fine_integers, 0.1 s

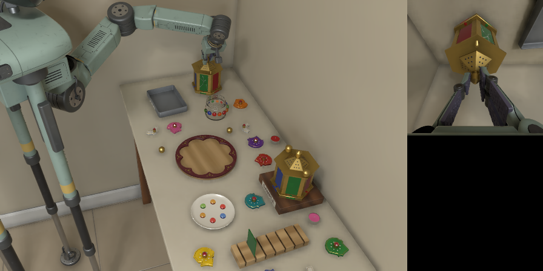R 850 -59 930, 27 50 -82, -88 47 0, 18. Base. Camera -213 -1068 1775, 54 52 -66, 70 -71 2
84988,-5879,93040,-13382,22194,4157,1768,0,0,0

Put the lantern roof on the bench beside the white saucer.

84988,-5879,93740,-13382,22199,4167,844,3,2,2
